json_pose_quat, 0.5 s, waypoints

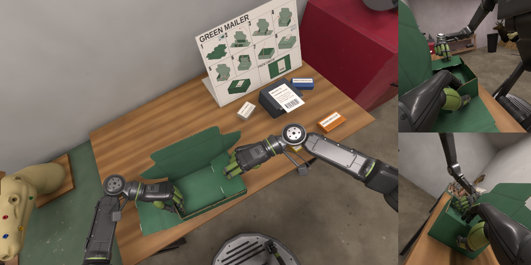R 423 -117 60, 7 56 -82, 5 82 56, 40, tips 15 22 124, 24 77 125, 6 77 125, -10 40 64, -22 39 58. L 411 113 29, -55 -19 -81, 7 96 -27, 0, tips 18 -43 124, 19 -56 125, 4 -52 125, -13 -47 121, -28 -50 110. Base. Camera 263 -31 729, 48 -6 -88, -42 -89 -17
{"right": {"position": [0.423, -0.117, 0.060], "rotation": [0.024, 0.031, 0.955, 0.295], "gripper": 0.040, "thumb": [0.015, 0.022, 0.124], "index": [0.024, 0.077, 0.125], "middle": [0.006, 0.077, 0.125], "ring": [-0.010, 0.040, 0.064], "little": [-0.022, 0.039, 0.058]}, "left": {"position": [0.411, 0.113, 0.029], "rotation": [0.279, -0.071, -0.950, 0.122], "gripper": 0.000, "thumb": [0.018, -0.043, 0.124], "index": [0.019, -0.056, 0.125], "middle": [0.004, -0.052, 0.125], "ring": [-0.013, -0.047, 0.121], "little": [-0.028, -0.050, 0.110]}, "base": [0.000, 0.000, 0.000]}

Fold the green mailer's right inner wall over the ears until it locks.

{"right": {"position": [0.428, -0.120, 0.046], "rotation": [0.192, -0.006, 0.957, 0.219], "gripper": 0.030, "thumb": [0.015, 0.026, 0.124], "index": [0.023, 0.070, 0.125], "middle": [0.006, 0.071, 0.124], "ring": [-0.010, 0.040, 0.063], "little": [-0.021, 0.039, 0.057]}, "left": {"position": [0.409, 0.113, 0.022], "rotation": [0.305, -0.063, -0.943, 0.118], "thumb": [0.018, -0.070, 0.110], "index": [0.019, -0.041, 0.119], "middle": [0.005, -0.043, 0.120], "ring": [-0.012, -0.044, 0.119], "little": [-0.028, -0.050, 0.109]}}
